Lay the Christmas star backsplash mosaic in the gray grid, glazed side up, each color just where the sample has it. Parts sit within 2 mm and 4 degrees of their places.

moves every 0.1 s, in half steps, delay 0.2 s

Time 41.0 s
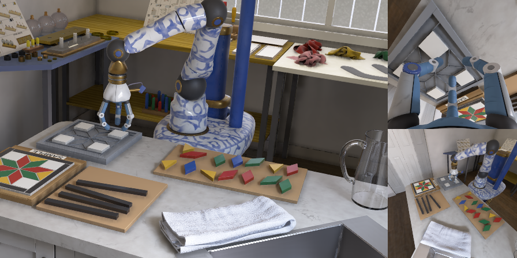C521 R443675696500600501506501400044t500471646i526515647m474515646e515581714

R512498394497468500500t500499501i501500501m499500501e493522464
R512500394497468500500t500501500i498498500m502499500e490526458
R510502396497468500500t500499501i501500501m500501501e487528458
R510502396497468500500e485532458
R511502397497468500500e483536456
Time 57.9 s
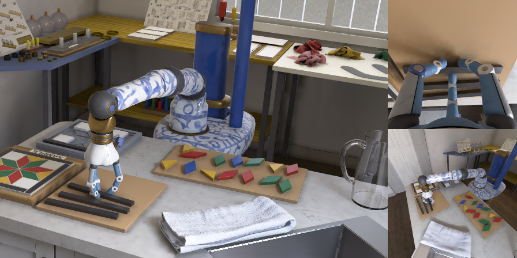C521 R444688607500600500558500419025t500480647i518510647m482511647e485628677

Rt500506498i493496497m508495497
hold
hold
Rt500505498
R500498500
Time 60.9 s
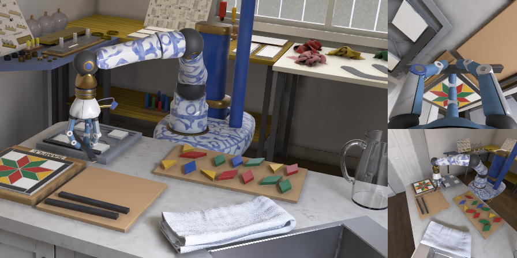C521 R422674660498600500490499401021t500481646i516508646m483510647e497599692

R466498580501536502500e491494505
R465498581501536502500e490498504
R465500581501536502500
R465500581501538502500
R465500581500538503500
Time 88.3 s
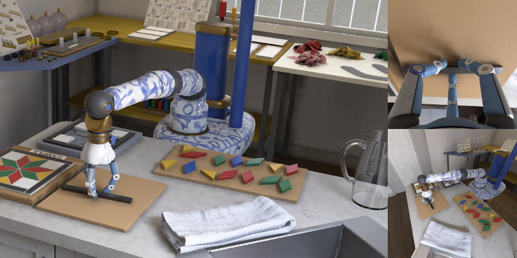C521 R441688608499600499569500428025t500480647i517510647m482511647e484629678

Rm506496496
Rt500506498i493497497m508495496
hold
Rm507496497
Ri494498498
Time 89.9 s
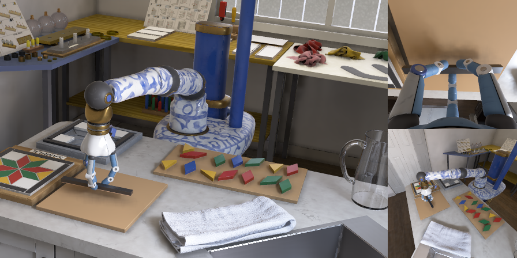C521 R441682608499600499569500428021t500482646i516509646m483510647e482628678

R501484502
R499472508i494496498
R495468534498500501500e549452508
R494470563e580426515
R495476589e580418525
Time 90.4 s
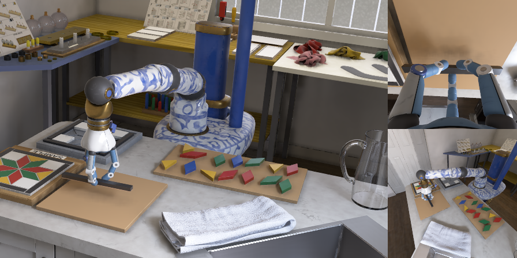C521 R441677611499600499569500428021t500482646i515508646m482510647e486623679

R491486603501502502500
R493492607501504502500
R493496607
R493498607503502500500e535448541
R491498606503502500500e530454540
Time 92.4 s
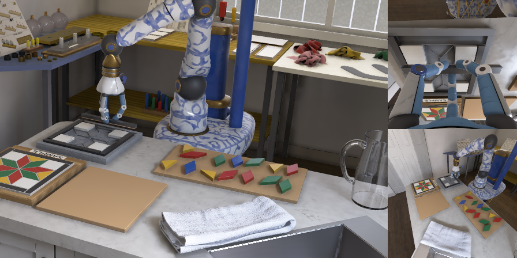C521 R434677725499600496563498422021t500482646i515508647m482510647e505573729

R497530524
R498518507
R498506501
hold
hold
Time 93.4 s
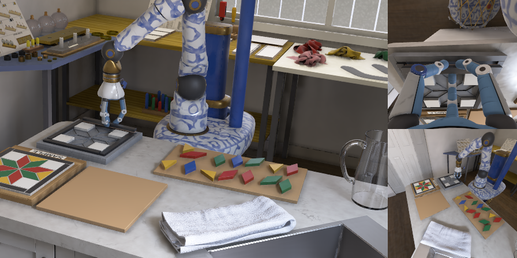C521 R433686731500600497562497422021t500482646i515508647m482510647e497572732

R498504501t500503499i496499498m506497498
R500502500t500501500i499499499m502499499
Rt500499500i501500500m499500500
Rt500498500
Rt500497500i502501500m499500499
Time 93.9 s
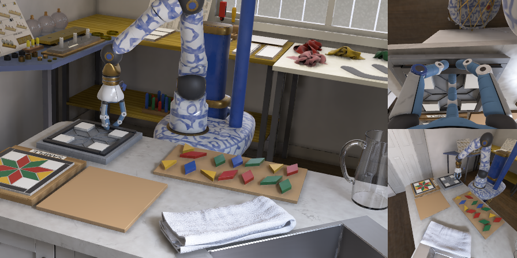C521 R433687731500600497562498422021t500483646i515508646m481511648e496573731

Rt500496500i503502500m498501499
Rt500493501i507504501m496502499
Rt500492502i508505501m497502500
Rt500492502i508505501m499500500
Rt500493502i506505501m501500500
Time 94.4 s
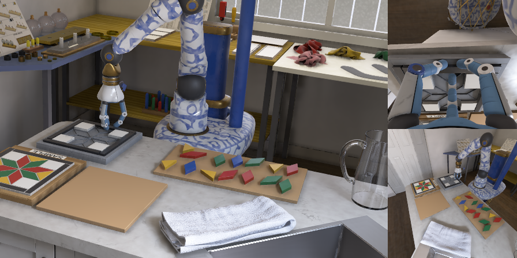C521 R433687731500600497562498422031t500478646i520511646m477513647e496573731

Rt500493502
Rm501500500
Rt500499501i499500500m502499500
Rt500504499i494497498m506496498
Ri494496498
R502500499t500504499i494496498m505497498
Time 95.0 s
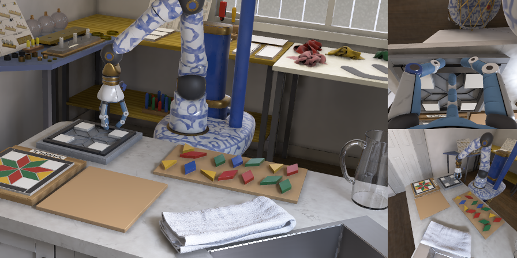C521 R433687731500600497562498422033t500476646i522513646m480512646e496573731

R502490499t500497501i502501501m496502501
R499478498m495503502
R498474494i503502502
R496478490m498501501
R496486493
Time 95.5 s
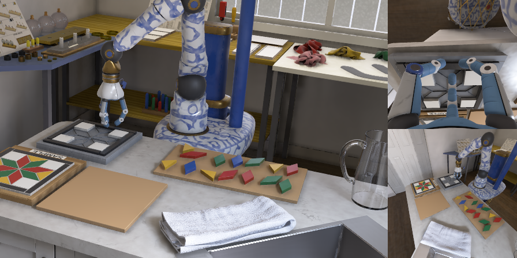C521 R433683730500600497562497422034t500475646i521512646m478512647e498572733

hold
hold
hold
R502484496
R505468488
R517466461
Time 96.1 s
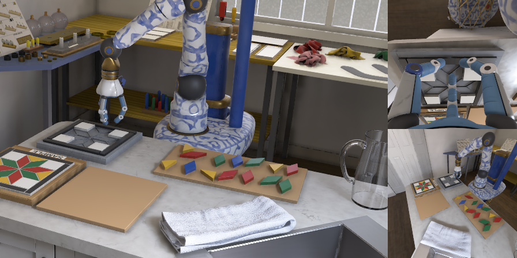C521 R433681729500600497562497422034t500475646i521512647m478512647e500572734

R529474433e549514462
R536482413503500500500e553518457
R539486408e545518463
R541490406e539518469
R539494405500500500500
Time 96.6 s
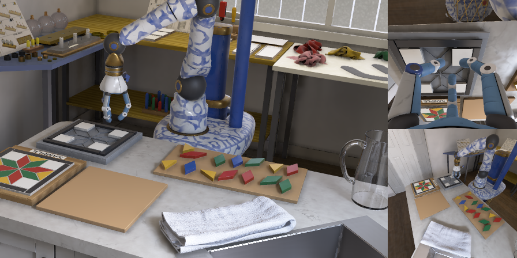C521 R440673711500600499562499422034t500475646i521512647m478512647e513575725

R539496408502500499500
R536496416
R526496435
R519498455e512512484
R509500479e509506489
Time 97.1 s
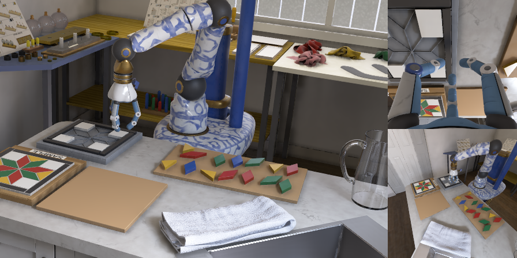C521 R449672689500600500562500422034t500475646i521512647m478512647e520580717

Re502500499
R500500500500500500500
hold
hold
B494502500
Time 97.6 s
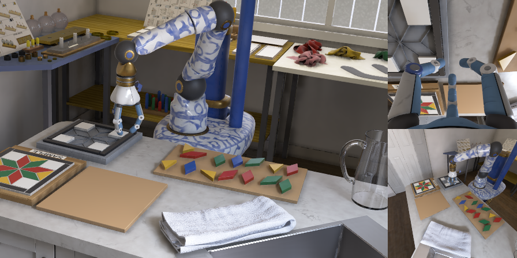C521 R451672685500600500562500422034t500475646i521512647m478512647e521582716

B484507500
B474511500
B466515500
B460517500
B457518499
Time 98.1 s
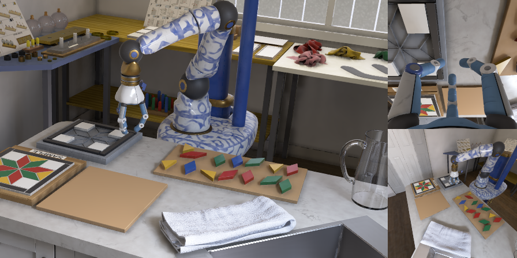C521 R457672691500600500562500422034t500475646i521512647m478512647e529582724

B456518500
B459517500
B465515500
B473512500
B483507500
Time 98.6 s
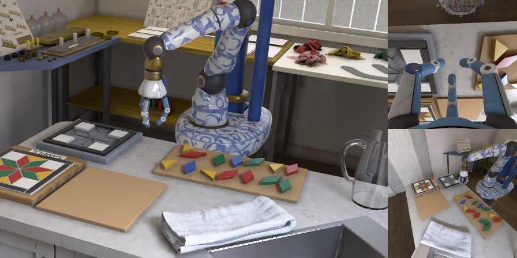C521 R473672710500600500562500422034t500475646i521512647m478512647e545582742

B493503500
hold
hold
hold
hold
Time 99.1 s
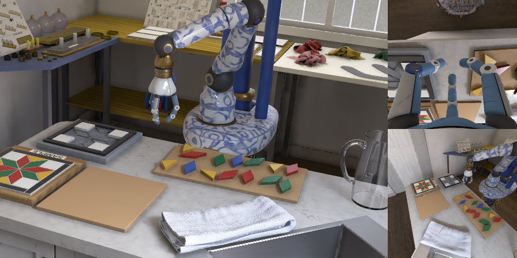C521 R478672715500600500562500422034t500475646i521512647m478512647e548582746

R515500490t500495500i505503500m496503500
R531500478500498500500t500490500i509505500m491505500
R549498468500490500500
R562498459500480500500e533504511
R567498455500472500500e532504512
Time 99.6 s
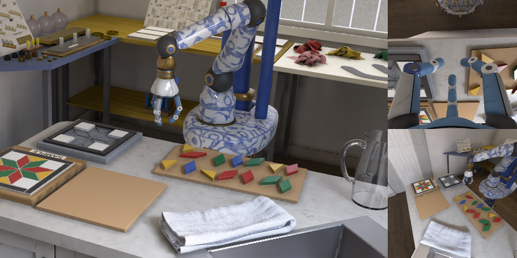C521 R483672711500600500563500423046t500468647i526515647m473515647e552582747

R567500452499466498500e523502514
R566498454499464498500e517500514
R568498454499464498500e518500511
R567498455499464498500e515502508
R567500455500466500500
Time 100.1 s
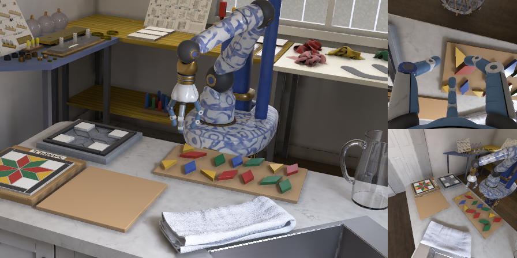C521 R503671697499600500585500447054t500465646i530517647m469517647e559583750

R567500455500466500500
R567498455499464498500
R566498454499466498500e513510494
R564500455499472498500e519516489
R554500464499484498500
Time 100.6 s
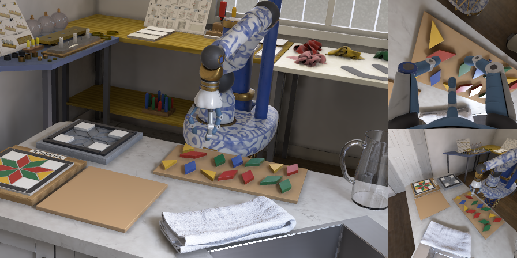C521 R519671685499600500597500475054t500465646i530517647m469517647e563585750

R537498476499494498500
R518500487
hold
hold
hold
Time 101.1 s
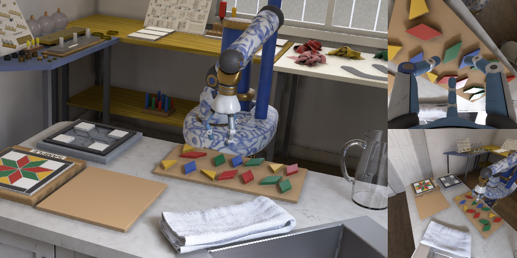C521 R530671678500600499599500486054t500465646i530517647m469517647e566587748

R498498501
hold
R498498501
hold
hold
R498512501
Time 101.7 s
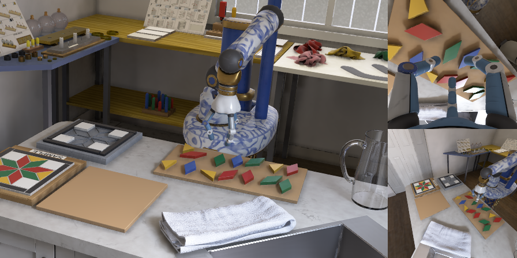C521 R530671678500600499599500486054t500465646i530517647m469517647e566587748

R500528503
R498544504
R500552506500498500500e511516485
R500548506
R500536506
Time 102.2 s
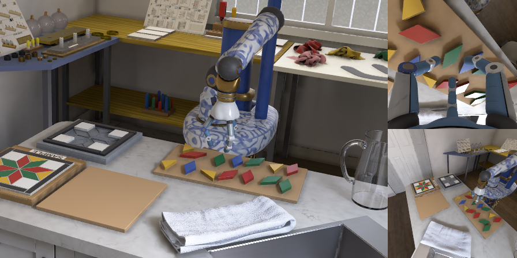C521 R529679679500600499599500486054t500465646i530517647m469517647e567589746

R500516503
hold
R500500500
hold
hold
hold
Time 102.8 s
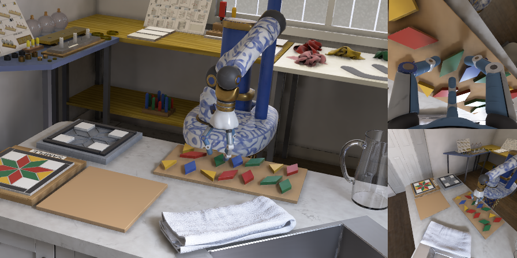C521 R529684679500600499599500487054t500465646i530517647m469517647e567590745

R502500499
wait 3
R500506500
R501514502
R501516502
R500512500
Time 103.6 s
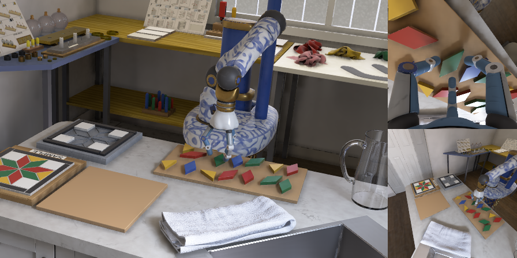C521 R530686679500600499599500486054t500465646i530517647m469517647e568591744

R500508500
hold
hold
Rt500502500i497498500m504498499
Rt500505500i495497500m506497499
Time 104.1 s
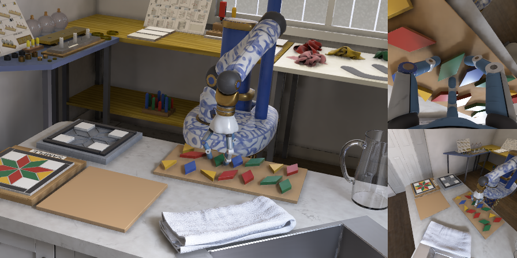C521 R530688679500600499599500487054t500465646i530517647m469517647e568591743

hold
Rt500505500i495497500m504498500
Rt500505500i495497500m504498500
Ri495497500m504498500
Rt500501500i498499499m501499500
Rt500504498i494496497m505496498
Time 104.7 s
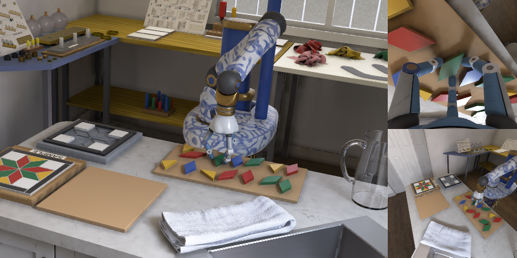C521 R530688679500600499599500487041t500471647i524514647m475515647e568591743

Rt500505498i493496497m506496497
Rt500506498i493496497m507495497
hold
hold
R500484500i494497498
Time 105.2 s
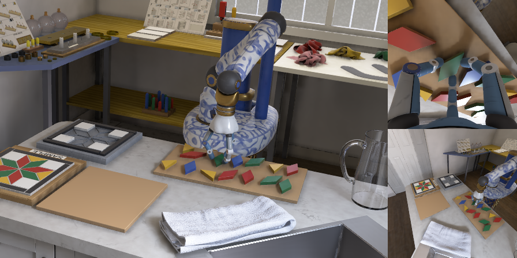C521 R530688679500600499599500487039t500472646i523513646m476514646e568591743

R496468501
R480452504500502500500e492488509
R460446506500504500500
R431456509500508500500
R410472512500512500500
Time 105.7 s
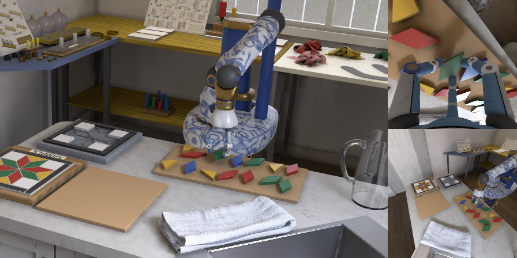C521 R525679680500600499599500485039t500472646i522513646m476514646e565588746

R400482513501514502500e461498473
R398490514501514502500e463506466
R398496514500514500500e459508465
R397498513500514500500e453508464
R397498513500514500500e450510464
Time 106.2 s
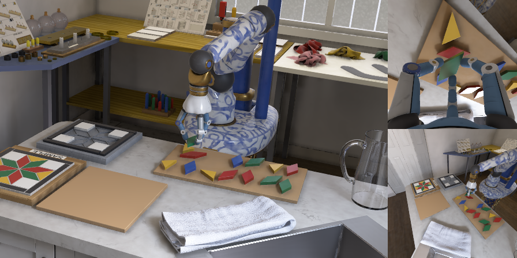C521 R502674684500600499597500474039t500472646i522513646m476514646e554587739

R398498514498514501500e449514465
R398498514500512503500t500506498m506494498e447516467
R398500514500514503500e441518466
R400500513498514501500e438520469
R398500514498514501500e433524471
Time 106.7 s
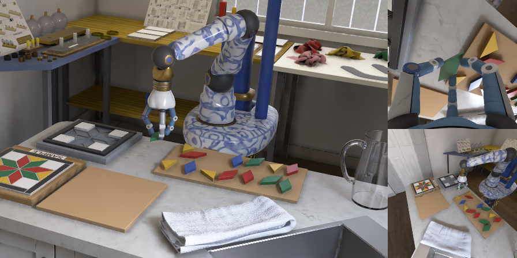C521 R471674689500600500592500460039t500472646i522513646m476514646e538591730

R398500514500514500500e430526474
R400500513500514500500e427528476
R398500514498514501500e423530482
R398502514498514501500e422534486
R398504514498514501500i495496498e416538491
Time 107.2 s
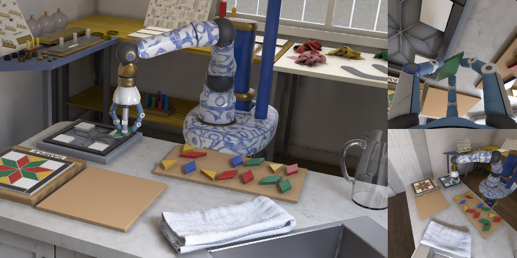C521 R443674693500600500586500449039t500472646i522513646m476513647e518599723

R400508513498512501500e416542498
R406516513498510501500
R418524513500508503500
R450530506
R480532501
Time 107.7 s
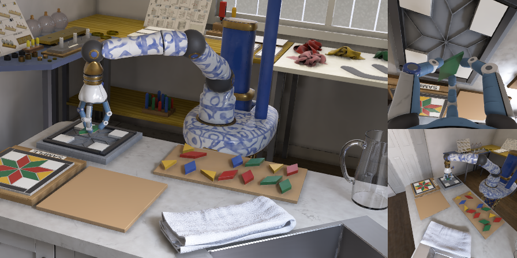C521 R416678697500600500580500440038t500472646i522513646m476513647e494611722

R496520501498500501500
R500506500i496497499
hold
hold
R500504500
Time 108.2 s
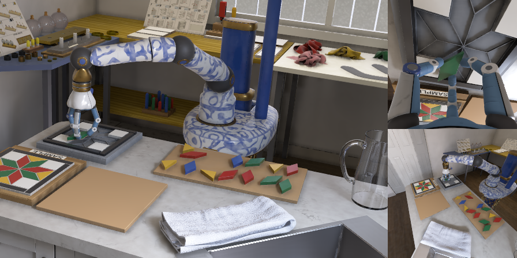C521 R414682697499600499580500439039t500472646i523513646m476513647e492613722

R500510500500498500500
R500514500
R502512499
R502506499
hold
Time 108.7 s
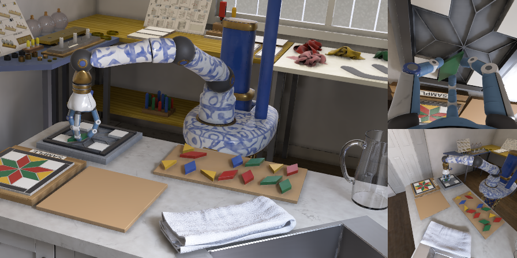C521 R414685697499600499580501440039t500472646i523513647m476513647e492614722

hold
Rt500505499i497498499m505496498
Rt500502500i499499500m502498500
Rt500499500i501500500m499500500
Rt500499500i501501500m499501500
Rt500498500i502501500m498501500
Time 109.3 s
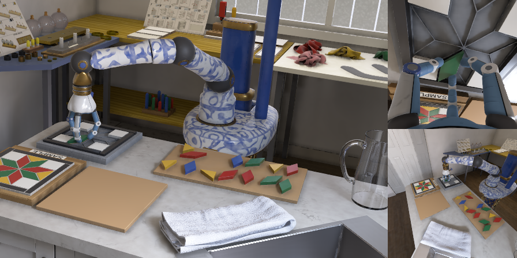C521 R414685697499600499580501440040t500471647i523513647m476514647e492614722

Rt500498500i502501500m498501500
Rt500497500i503502500m497502500
Ri504503500m497502500
hold
hold
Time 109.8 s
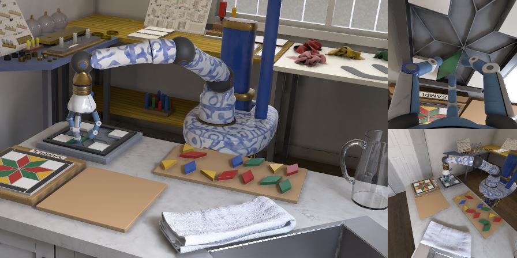C521 R414685697499600499580501440046t500468647i526515647m473516647e492614722

hold
hold
R500486500
R503470500t500498500i502501500m498501500
R526458499e528478499
R554456495e554464495
